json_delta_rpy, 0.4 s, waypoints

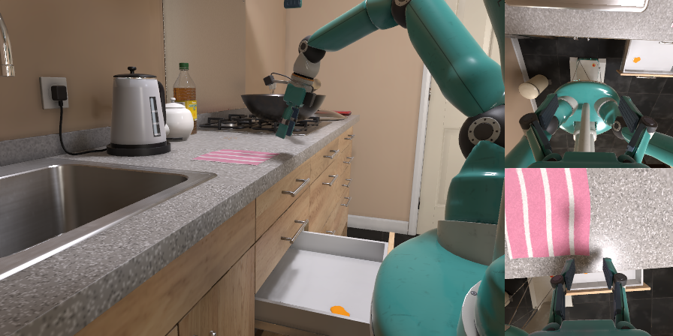R 513 -523 975, 31 -2 -95, -4 -100 0, 48. L 371 -8 1215, 0 0 -100, 0 -100 0, 96. Camera 206 532 1103, 35 -91 -21, -93 -36 0

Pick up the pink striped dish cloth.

{"right": {"position": {"x": 97.6, "y": 29.0, "z": -10.4}, "rotation": {"roll": 0.0, "pitch": -0.4, "yaw": 0.1}}, "left": {"position": {"x": 0.1, "y": 0.2, "z": 0.0}}}
